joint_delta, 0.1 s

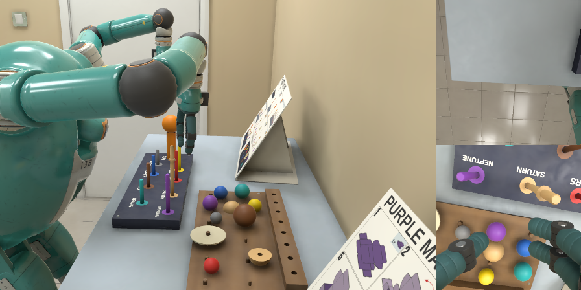R joints 112 54 -66 114 105 -93 -18, 406 -61 175, -4 4 -100, -25 97 5, 35, tips 0 -26 145, 12 26 147, -12 26 147. L joints 133 132 -93 126 -71 104 -67, 283 460 216, 0 0 -100, 0 -100 0, 126, tips 0 75 145, 12 -74 147, -12 -74 147. Torso joints 418. Base. Camera 482 -1042 508, 0 95 -32, 100 1 3

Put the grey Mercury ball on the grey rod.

R454528457480436531430501t500499500i500500500m500500500 L499500498500499499500500 B500500500
